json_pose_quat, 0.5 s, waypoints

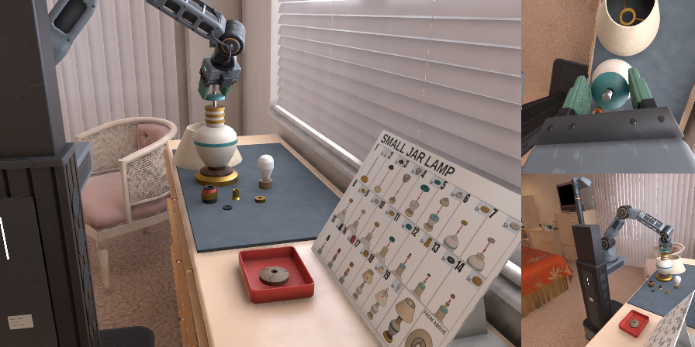R 247 -444 280, 54 24 -81, 39 -92 0, 57. Base. Camera -1107 -350 498, 93 -16 -33, -17 -99 0
{"arm": {"position": [0.247, -0.444, 0.280], "rotation": [0.064, -0.932, -0.191, -0.302], "gripper": 0.057}, "base": [0.000, 0.000, 0.000]}

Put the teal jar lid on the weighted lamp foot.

{"arm": {"position": [0.247, -0.444, 0.268], "rotation": [0.063, -0.932, -0.187, -0.305], "gripper": 0.051}, "base": [0.000, 0.000, 0.001]}
